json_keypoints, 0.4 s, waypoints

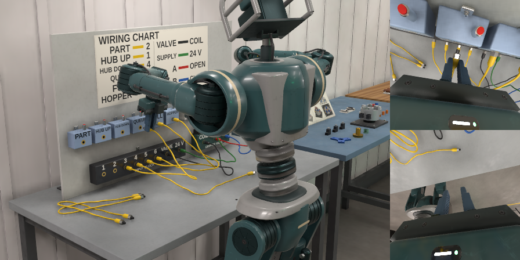R 299 -308 277, -26 0 -97, 1 -100 0, 28. L 569 -19 214, 25 0 -97, 0 -100 0, 12. Base. Camera -870 1281 723, 66 -71 -26, -73 -68 -1
{"right": {"points": [329.9, -307.6, 393.1, 298.6, -284.2, 277.2, 299.1, -331.9, 277.2]}, "left": {"points": [538.8, -18.9, 330.4, 569.4, -35.6, 214.4, 569.3, -3.2, 214.3]}, "base": [0.0, 0.0, 0.000]}

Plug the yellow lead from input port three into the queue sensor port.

{"left": {"points": [538.8, -19.0, 330.9, 569.4, -29.6, 214.9, 569.3, -9.3, 214.8]}, "base": [0.1, 0.0, 0.000]}
